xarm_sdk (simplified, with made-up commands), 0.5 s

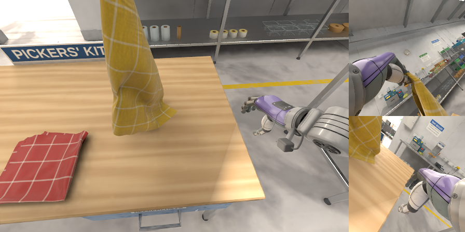R 445 -268 886, 25 5 -97, 95 17 26, 59, tips 15 10 124, 21 84 125, 4 84 125, -13 85 121. L 531 81 1280, 67 -51 -54, -43 32 -84, 0, tips 14 -44 125, 22 -51 126, 4 -47 125, -13 -47 122. Base. Head -5 52. Camera 165 -7 1295, 61 -5 -79, -9 -100 0
right.set_servo_cartesian([444.7, -268.3, 885.6, 165.1, -0.4, 100.5])
right.set_gripper_position(527)
right.move_thumb(14.8, 9.6, 124.2)
right.move_index(20.9, 83.9, 125.3)
right.move_middle(4.2, 84.2, 125.1)
right.move_ring(-12.7, 84.8, 121.3)
left.set_servo_cartesian([531.1, 81.4, 1280.0, -122.6, 0.0, -127.0])
left.set_gripper_position(0)
left.move_thumb(13.7, -44.0, 125.1)
left.move_index(21.9, -50.8, 125.8)
left.move_middle(4.2, -47.0, 125.2)
left.move_ring(-13.0, -46.9, 121.8)
base.move(0.0, 0.0, 0.0)
head.move(-4.9, 52.0)

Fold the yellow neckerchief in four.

right.set_gripper_position(524)
right.move_thumb(14.8, 9.4, 124.2)
right.move_index(20.9, 84.1, 125.3)
right.move_middle(4.3, 84.3, 125.1)
left.set_servo_cartesian([534.9, 75.4, 1328.9, -118.2, 0.0, -125.9])
left.set_gripper_position(5)
left.move_thumb(20.3, -86.7, 101.0)
left.move_index(18.1, -24.2, 111.5)
left.move_middle(5.2, -34.7, 117.9)
base.move(0.0, 0.1, 0.0)
head.move(-5.1, 51.9)
